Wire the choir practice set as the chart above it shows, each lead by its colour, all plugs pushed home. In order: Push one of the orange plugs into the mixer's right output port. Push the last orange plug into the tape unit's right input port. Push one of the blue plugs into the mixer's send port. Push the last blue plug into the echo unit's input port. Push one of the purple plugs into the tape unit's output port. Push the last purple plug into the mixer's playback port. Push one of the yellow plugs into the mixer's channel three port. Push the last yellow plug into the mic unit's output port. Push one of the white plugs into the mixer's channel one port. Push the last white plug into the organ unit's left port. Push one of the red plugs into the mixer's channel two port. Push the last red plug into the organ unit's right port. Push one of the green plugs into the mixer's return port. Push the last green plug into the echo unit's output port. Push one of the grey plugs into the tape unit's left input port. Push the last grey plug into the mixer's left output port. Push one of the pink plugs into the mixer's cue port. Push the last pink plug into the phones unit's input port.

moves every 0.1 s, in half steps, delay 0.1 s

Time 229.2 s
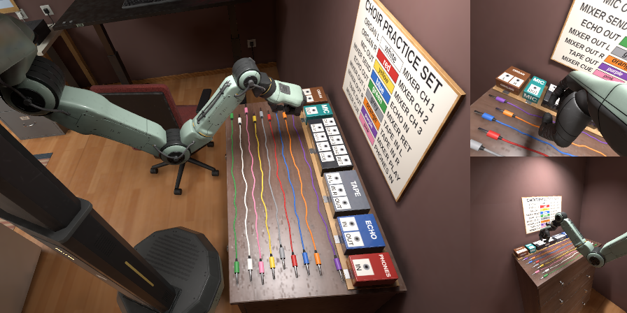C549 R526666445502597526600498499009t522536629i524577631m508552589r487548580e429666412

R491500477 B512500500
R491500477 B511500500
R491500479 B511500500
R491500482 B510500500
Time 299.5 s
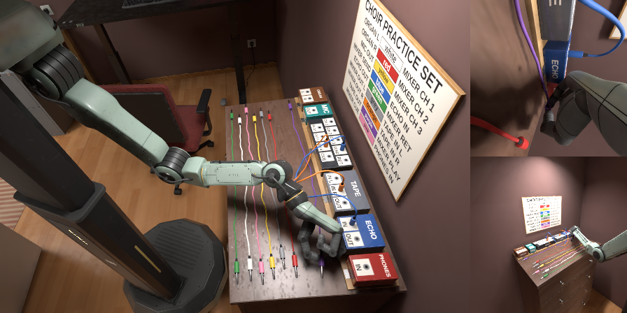C549 R533688318487558419598497482000t522542629i524569631m508553576r487551568e430668393

R512420511523516478500
R512434511525516479500
R511444513525516479500
R510448514525516479500
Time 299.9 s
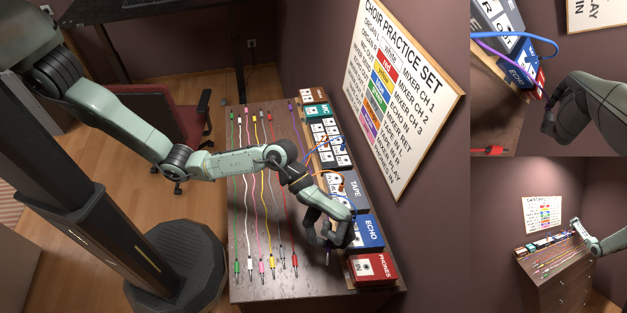C549 R536672321489572431595486471000t522542629i524569631m508553576r487551568e436662391

R513448518526514480500
R512446520526512480500
R513446523527512478500
R514446525529512479500
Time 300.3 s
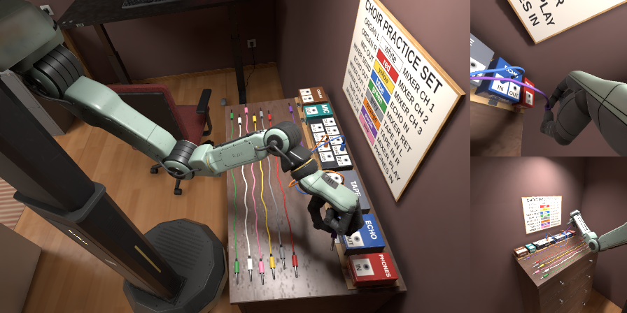C549 R539660325495585447588478458000t522542629i524569631m508553576r487551568e441657388

R516448531528512481500
R518450534528510481500
R520458535530508482500
R522462536531508480500
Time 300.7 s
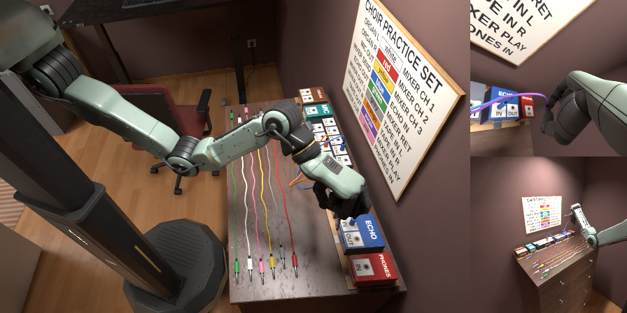C549 R543650333506594467580476445000t522542629i524569631m508553576r487551568e446651387

R524472537531510480500
R523484539530510482500
R523496539530508482500
R522508536530508482500
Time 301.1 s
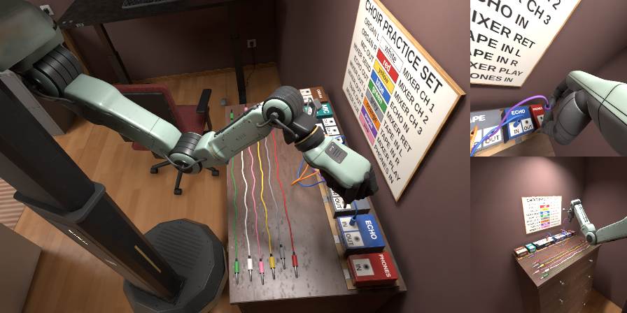C549 R549644342518598489572479434000t522542629i524569631m508553576r487551568e449647386

R517522532530510482500
R515532528532510483500
R513542527532510483500
R511554526532510483500
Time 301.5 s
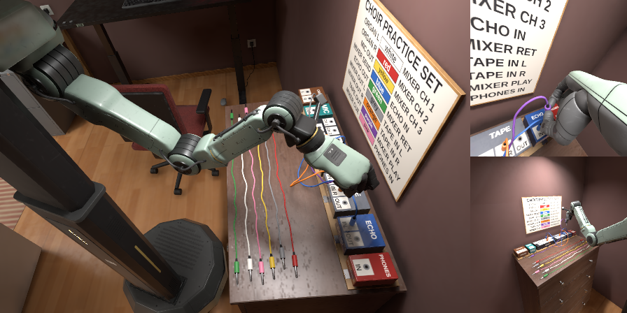C549 R554648350531594509565486425000t522542629i524569631m508553576r487551568e447650387

R510570523531510484500t504521487i504481488r500501499
R509580523528508485500
R505576516522506489500
R503564508513504493500
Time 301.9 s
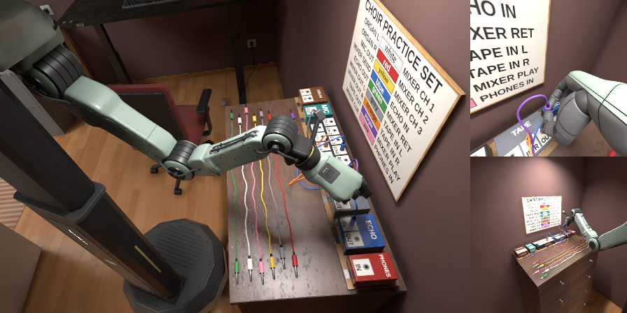C549 R557662357543586528558497418000t522542629i524569631m508553576r487552567e440658388

R501536503
Rt503521488i504479487
R498500499
hold
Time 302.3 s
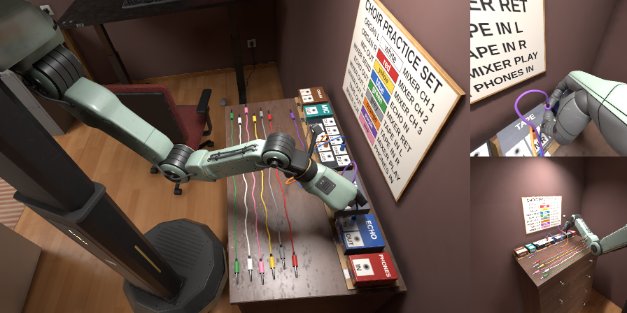C549 R557671358546583532556500417000t522542629i525569631m508553576r487552567e436661389

hold
R500504500
R498510499503500499500
R498514499
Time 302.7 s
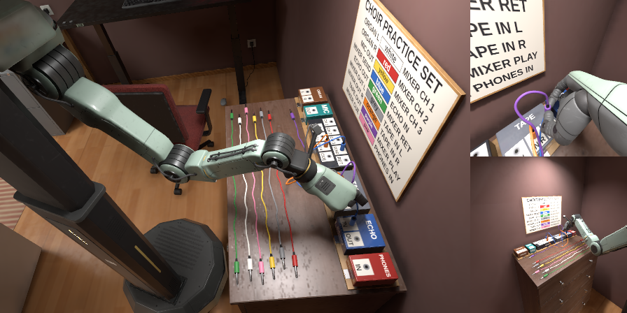C549 R557671358546583532556500417000t521542629i525569632m508553576r487552567e436661389

R498516499
R498514499
R500512500
R500510500
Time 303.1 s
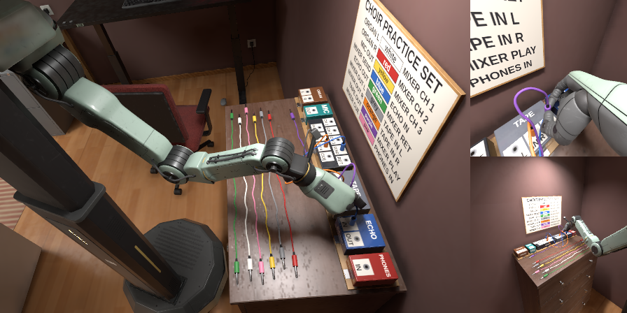C549 R557674358547582533556501417000t521542629i525569632m508553576r487552567e435662389

R499510502
hold
hold
hold
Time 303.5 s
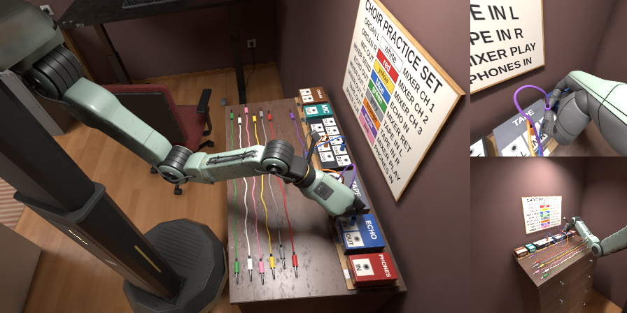C549 R557676358547582533556501417000t521542629i526569632m508553576r487552567e435663389

R500506500
R500510500
R500510500
R500510500
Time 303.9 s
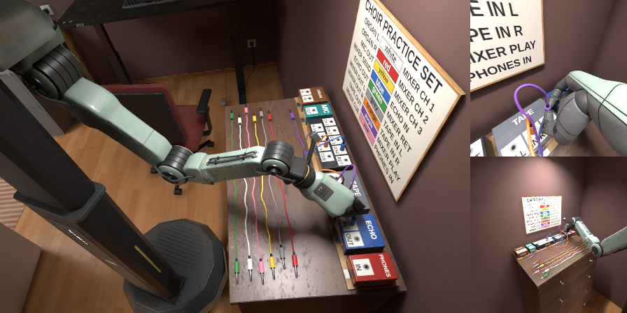C549 R557677358547582533556501417000t521542629i526569632m508553576r487552567e434663389

R500510500
R500512500
R500514500
R500518500
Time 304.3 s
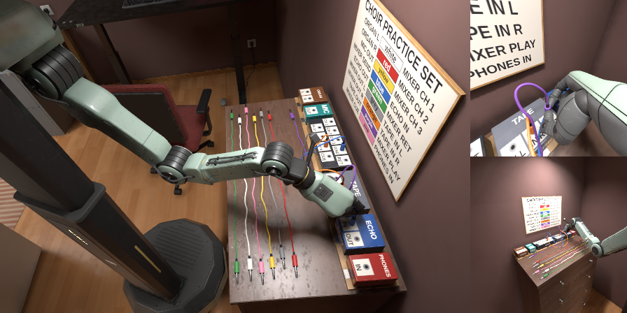C549 R557678358547582532556500417000t522542629i526569632m508553576r487552567e434663389

R500518500
R500518500
R500520500
R500522500
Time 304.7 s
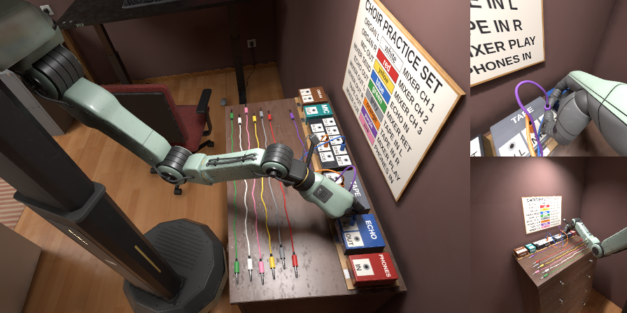C549 R557679358547582532557500418000t522542629i526569632m508553576r487552567e434664389

R500526500
R500530500
R501532503
R501536503
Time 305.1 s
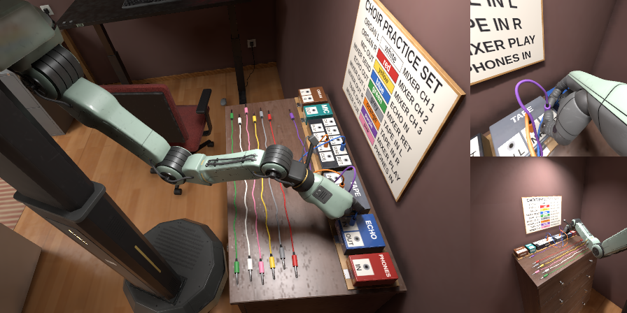C549 R557680358548582532557499418000t522542628i526569631m508553576r487552567e433664389

R502534501
R501530503
hold
hold
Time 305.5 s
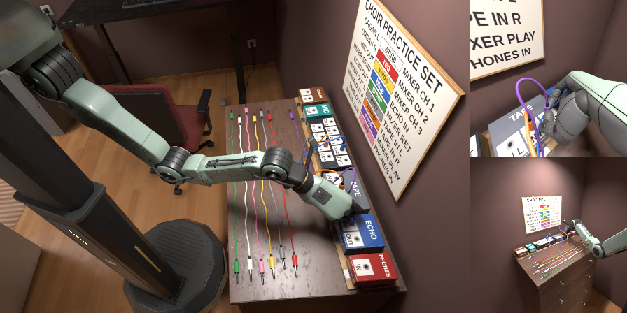C549 R557682358548582532557499418000t522542628i526569631m508553576r487552567e433665390

hold
hold
hold
R501532503
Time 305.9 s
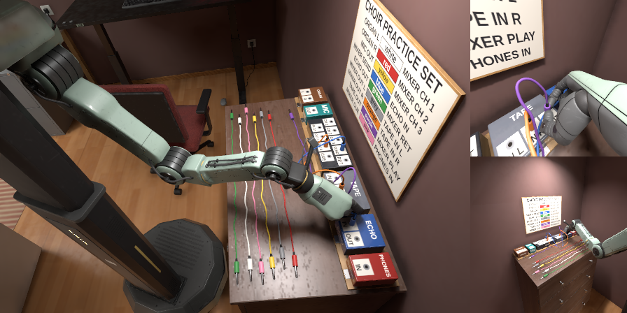C549 R557682358548582532557499418000t522542628i526569631m508553576r487552567e433665390

R501534503
R501536503
R501538503
hold
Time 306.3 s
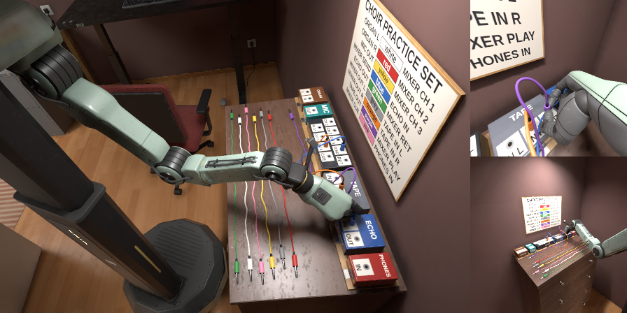C549 R557682358548582532557499418000t522542628i526569631m508553576r487552567e433665390

hold
R503532504
hold
hold
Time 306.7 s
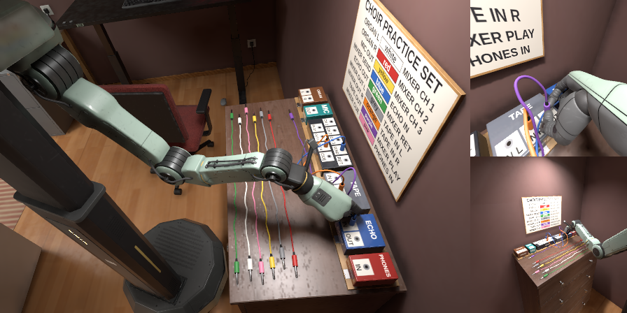C549 R557683358548582532557499418000t522542628i526569631m508553576r487552567e432665390

R503522504m500501500
R503512504t502516492i502485490m500500503r500499503
R503506504t501504497i500497496m500498508r500497507
R501502503t501496500i499506499m500500509r500499509
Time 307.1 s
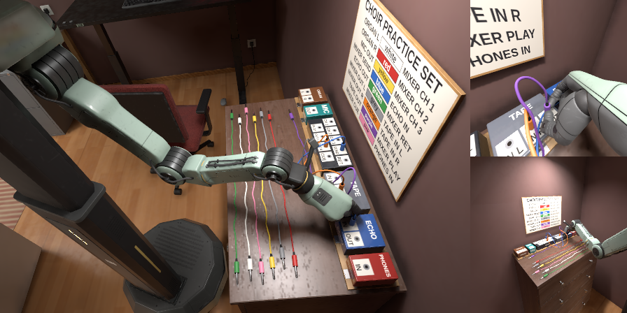C549 R557683358547582532557500418000t521542628i524569631m508553578r487551569e433665390

Rt501494501i499507500r500499507
R500500500t501494501i499507501m500500507r500499506
Ri499505501m499499506
Rt500499500m499499505
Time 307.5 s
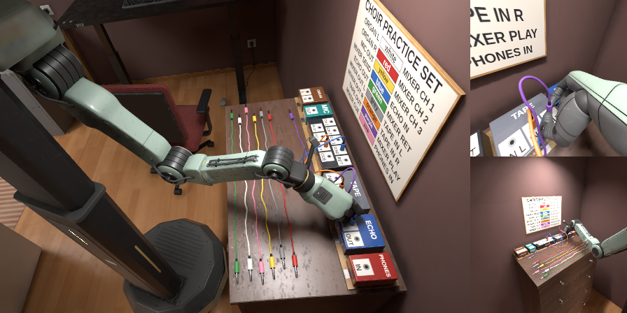C549 R557683359546583532557500418008t522537629i524575630m508552588r487549579e433665390

Rt500501500i499503500m500500503
Rm500501502
Ri499501500
R498500495i499500500
Rm500501500
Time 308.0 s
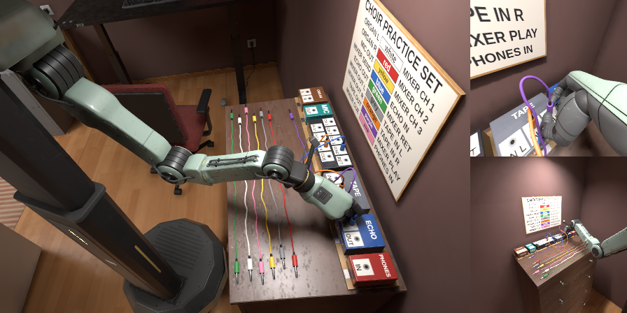C549 R557683359546583532557500418008t522537628i524578631m508552592r487548580e433665390

Ri499499500
R498494495m501501499
R498490495500502500500i499499500
R498488495m500501499
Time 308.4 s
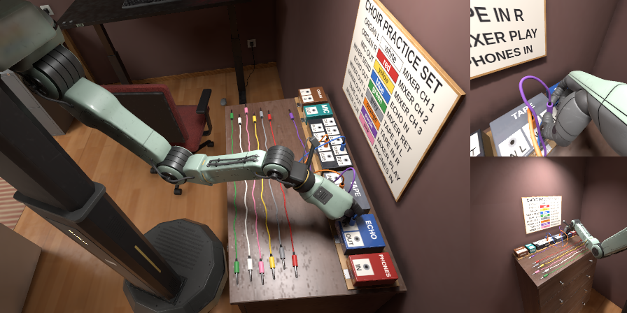C549 R557682359546583532557500418008t523537628i523577631m508552591r487548580e433664390

R498486495500502500500i499500500
R498488495
hold
hold
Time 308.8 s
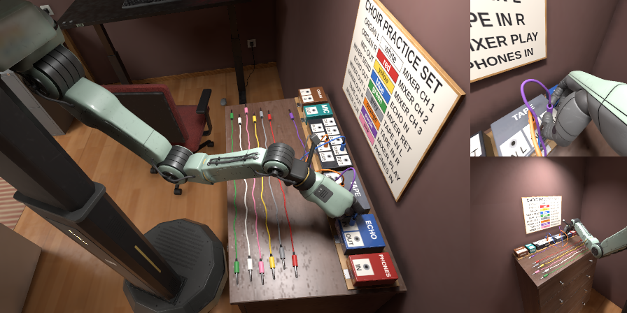C549 R557681359546583532557500418007t523538628i524575631m508553590r487548580e434664390

Ri500498500m500499500
Rt500504500i501495500
Ri501495500
Ri500501500
Rt500503500
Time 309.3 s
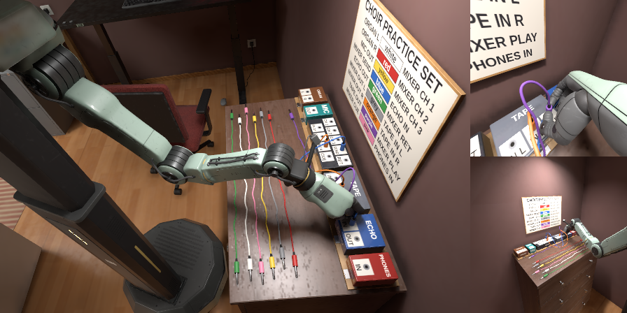C549 R557681358546583532556501417002t523541629i524571631m508552589r487548580e434664390

Rt500502499i500495498
Rt501509495i502487494m500500497r500500497
Rt502516490i504480489m500500496r500500496
Rt502519489i504480488m500500496
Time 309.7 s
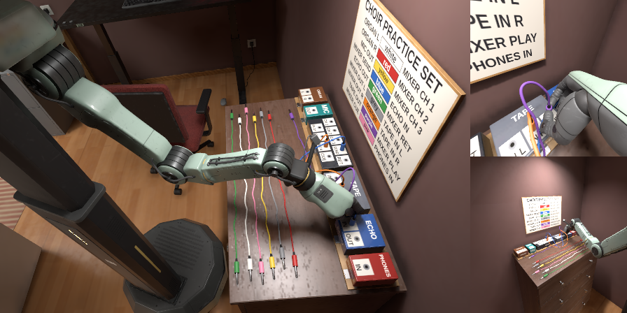C549 R557681358546583532556500417000t522542628i524570630m508552588r487548578e434664390

Rm500500496r500500497
Ri504480488m500500496r500500497
Ri504479488m500500496r500500497
Rt503520489m500500496r500501497
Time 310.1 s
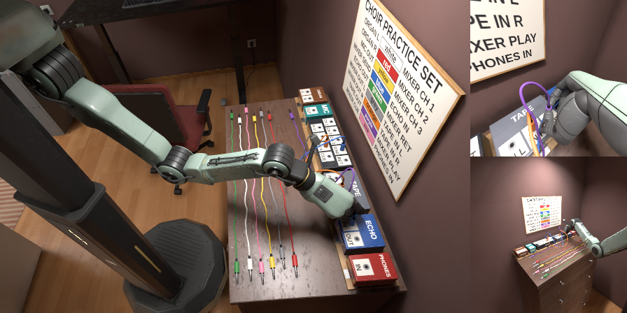C549 R557681358546583532556500417000t522542628i525570631m508552582r487548574e434664390

R497498501i504479487m500500496r500501497
R497504501
R497508501t503521488m500501497r500501497
R497512501
